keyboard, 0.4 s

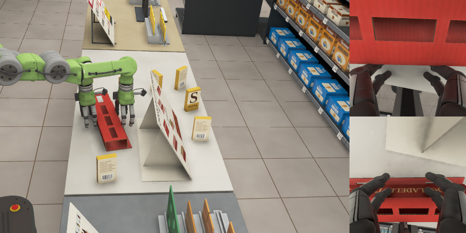R -126 1019 1498, -2 100 0, 35 1 -94, 72, tips 19 -44 146, 18 44 147, -18 45 147, -18 -45 147. L -282 1047 1514, 6 100 1, 35 -1 -94, 71, tips 18 44 146, 18 -44 146, -18 -44 147, -18 44 146. Base. Camera 1864, 5 55 83, 100 -9 0

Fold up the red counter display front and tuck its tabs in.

R> d3 r2 w1 i1 l1 ring 0 1 0 L> a2 f1 w1 e1 j1 thumb 1 0 0 index 0 1 1
